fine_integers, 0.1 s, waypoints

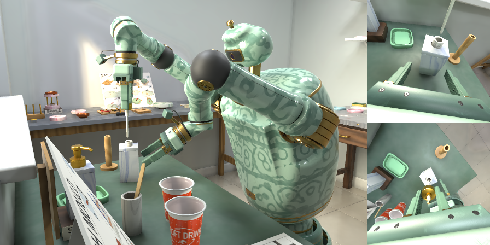R 572 -59 1039, 2 -2 -100, -41 -91 1, 32. L 523 -47 870, 83 -14 -53, -17 -99 0, 84. Base. Camera 712 852 1171, -32 -92 -20, -94 33 0
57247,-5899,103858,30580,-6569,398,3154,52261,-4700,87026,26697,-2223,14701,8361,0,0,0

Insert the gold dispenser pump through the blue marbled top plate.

57043,-5926,101030,30566,-6676,197,2176,55830,-5734,85143,26708,-2220,14689,8361,21,-10,3
